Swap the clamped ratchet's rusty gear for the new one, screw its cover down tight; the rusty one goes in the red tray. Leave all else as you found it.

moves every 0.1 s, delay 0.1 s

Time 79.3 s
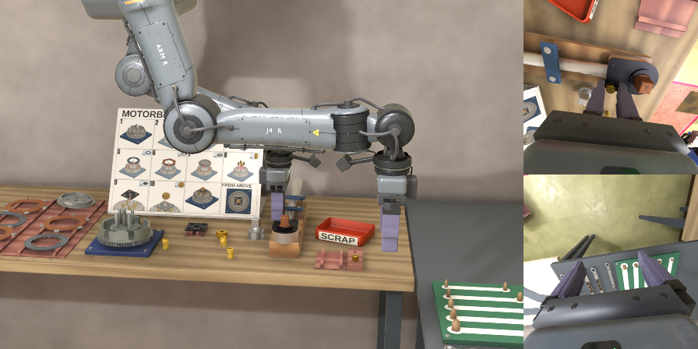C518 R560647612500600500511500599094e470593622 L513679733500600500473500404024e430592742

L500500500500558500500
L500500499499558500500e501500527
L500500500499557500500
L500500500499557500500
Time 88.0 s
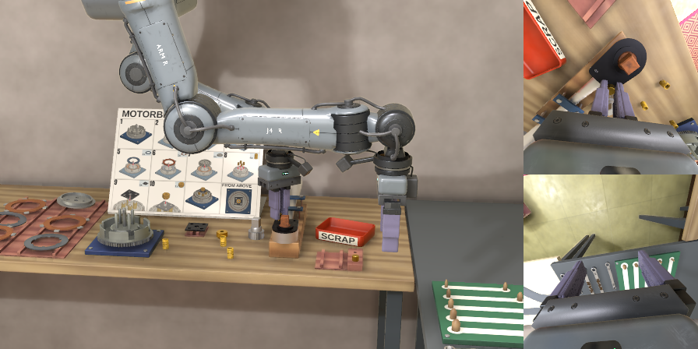C518 R560647612500600500511500599094e470593622 L513679733500600500421500439014e430592754

L499499501500446500500
L499498501500446501500e502499464
L499498500500451501500
L499499500501470501500
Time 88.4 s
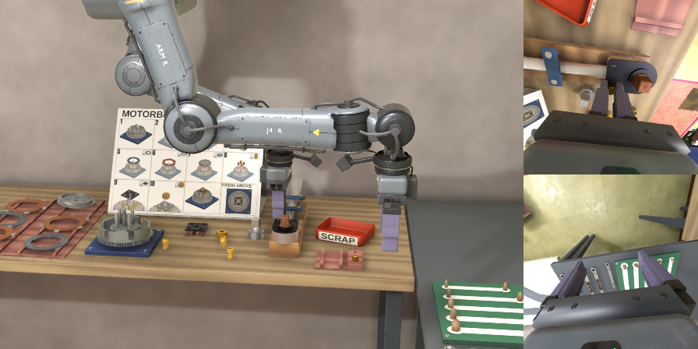C518 R560647612500600500511500599094e470593622 L512679733500600499500499400014e430591736

L501499500501490500500
hold
hold
hold
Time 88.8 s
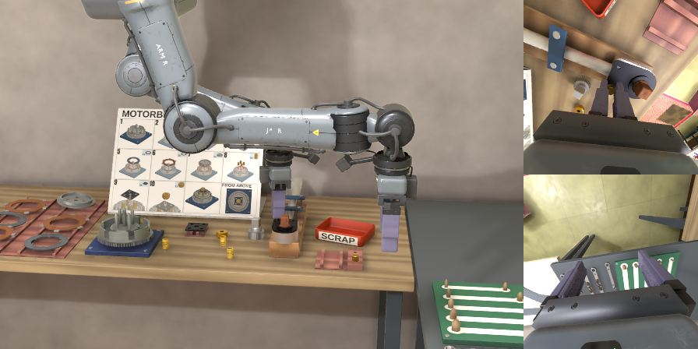C518 R560647613500600500511500599094e470593622 L512678733500600500509500400014e430592735

hold
hold
L502500500
hold
hold
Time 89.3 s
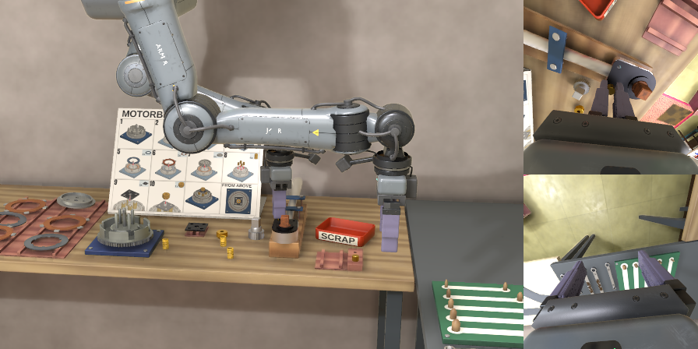C518 R560647613500600500511500599094e470593622 L513678733500600500509500400014e431592735

hold
L500496499
L501491499500502500500
L507487497500511500500e504503511
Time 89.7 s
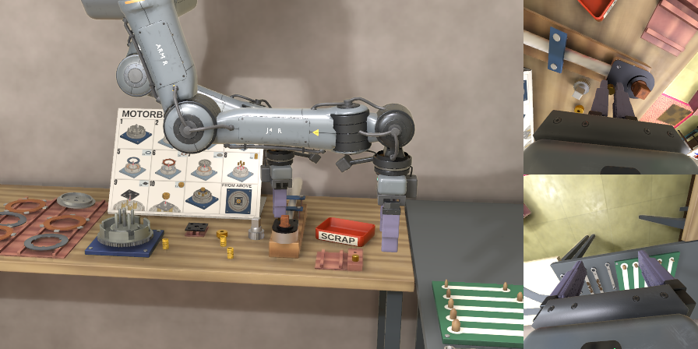C518 R560647613500600500511500599094e470593622 L513677733500600500509500400014e431592735

L515486493500523500500
L532495486500537500500
L547505480500548500500
L554509476499553500500
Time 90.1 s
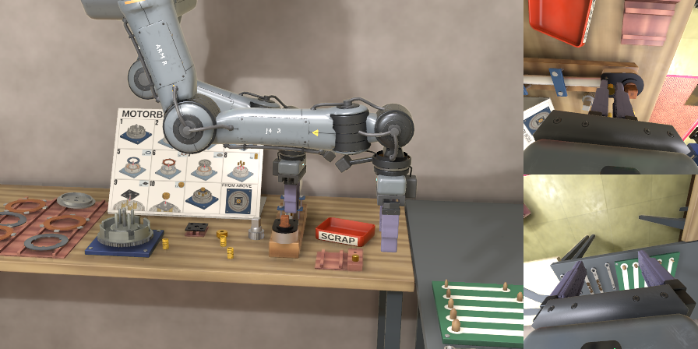C518 R560647613500600500511500599094e470593622 L527675727500600500456500410014e443596744

L554510475499555500500
L554511476499555499500
L553511476499554499500
L542517481499547500500
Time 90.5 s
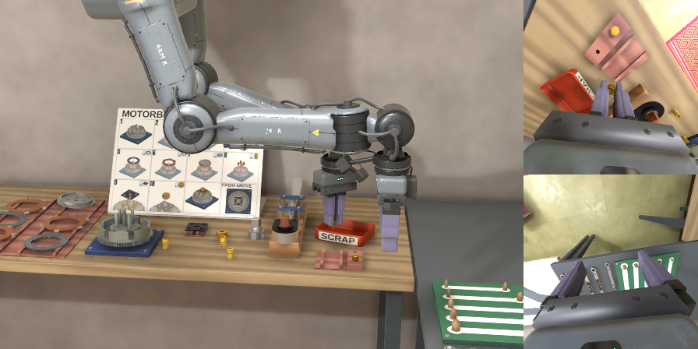C518 R560647613500600500511500599094e470593622 L551680717500600501403500474014e468596742

L528523487499538500500e543493500
L512521493499523500500e526495502
L503515498499509499500e511497500
L499510498
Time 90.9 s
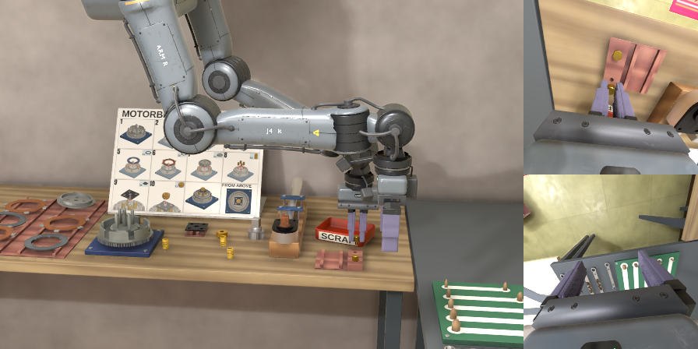C518 R560647613500600500511500599094e470593622 L558688714500600500401500512014e481594742

L499505499
hold
hold
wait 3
L499500500
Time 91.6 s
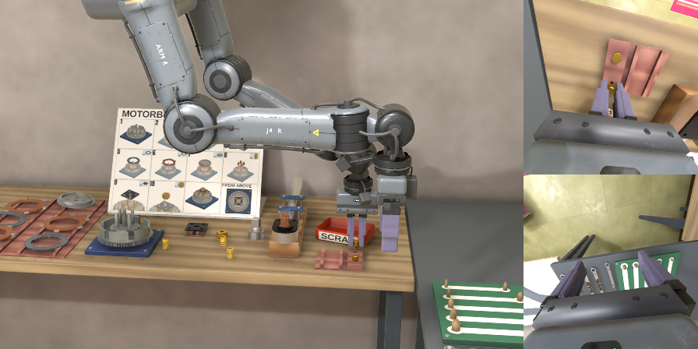C518 R560647613500600500511500599094e470593622 L558689714500600500401500512014e482594742

hold
hold
hold
L500503500
L499507500
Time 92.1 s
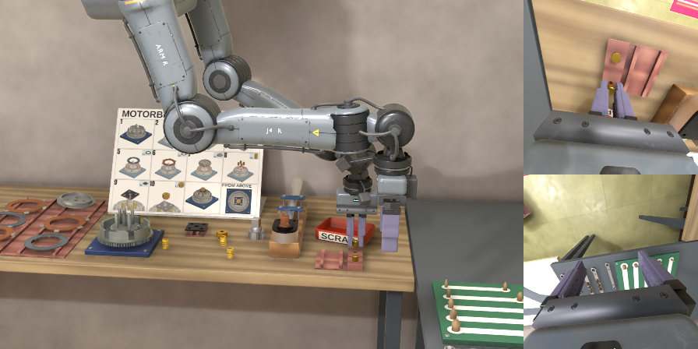C518 R560647613500600500511500599094e470593622 L558689714500600500401500512014e482594742

L499507500
L499506500
L500506500
L500506500
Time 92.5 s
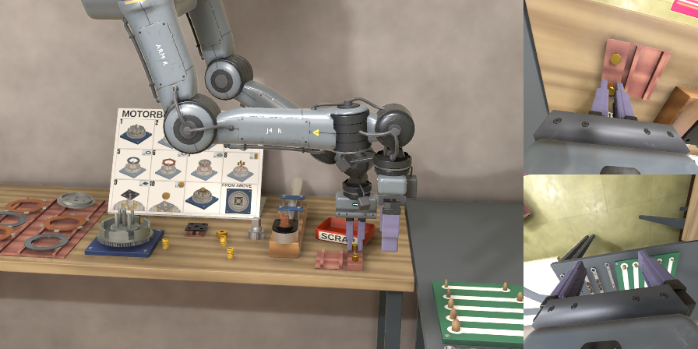C518 R560647613500600500511500599094e470593622 L558693714501600500401501512014e483593741

hold
hold
L499501500500500500511
hold
hold
